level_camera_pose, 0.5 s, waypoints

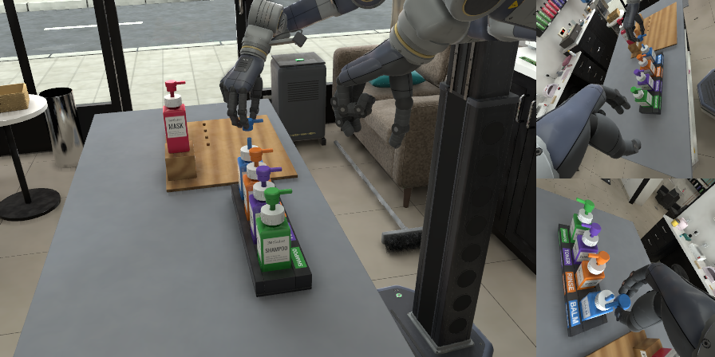R -59 416 1076, -1 100 -3, -51 -3 -86, 22, tips 15 29 123, 23 66 125, 6 66 125, -11 43 56, -22 42 51. L 135 275 655, 0 100 0, 70 0 -71, 54, tips 16 -12 125, 24 -82 126, 6 -81 125, -10 -40 66, -22 -39 60. Base. Camera 627, -2 46 89, 100 3 0
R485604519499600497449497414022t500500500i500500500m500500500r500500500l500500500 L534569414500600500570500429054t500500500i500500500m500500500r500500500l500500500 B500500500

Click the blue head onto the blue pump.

R486605517499600497449497414006t500516496i499492498m500491497 Lt500501500m499500500
